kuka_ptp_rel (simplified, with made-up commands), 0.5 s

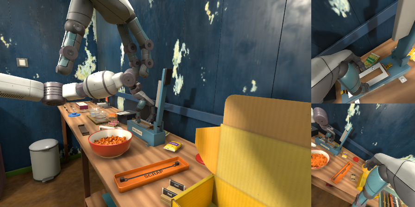R joints 113 78 -44 130 82 -94 48, 577 -353 359, 0 0 -100, 100 0 0, 119, tips 21 -14 152, 30 130 154, 6 130 155. L joints 105 23 -60 76 49 -86 44, 926 71 92, -19 -2 -98, -98 -2 19, 43, tips 22 -26 153, 34 -88 154, 9 -90 154. Torso joints 310. Base. Camera 472 -652 345, 58 79 -18, 81 -59 2

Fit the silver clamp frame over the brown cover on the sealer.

R: PTP_REL {A1 0.02, A2 0.06, A3 0.03, A4 0.06, A5 0.05, A6 0.01, A7 0.02}
L: PTP_REL {A1 0.00, A2 0.04, A3 0.01, A4 0.12, A5 -0.01, A6 -0.05, A7 0.06}
L: GRIP(66.8)
L: SET_thumb({thumb_x -0.1, thumb_y 7.5, thumb_z 0.0})
L: SET_index({index_x -0.1, index_y -9.7, index_z 0.1})
L: SET_middle({middle_x 0.0, middle_y -10.8, middle_z 0.3})
